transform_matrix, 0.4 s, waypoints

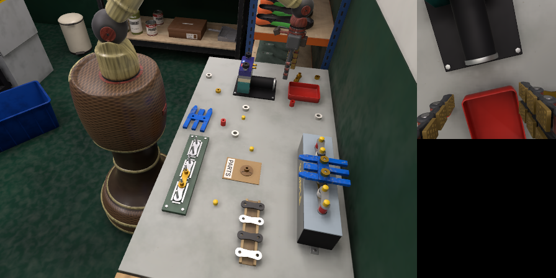R 738 186 918, 0 -1 -100, 25 97 -1, 86. Base. Camera 562 -970 1623, -11 69 -72, 99 16 0
matrix: -0.968 0.252 -0.002 0.738 0.252 0.968 -0.006 0.186 0.001 -0.006 -1.000 0.918; gripper: 0.086
base: 0.000 0.000 0.000

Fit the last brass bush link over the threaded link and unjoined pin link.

matrix: -0.959 0.283 0.000 0.812 0.283 0.959 0.001 0.308 0.000 0.001 -1.000 0.860
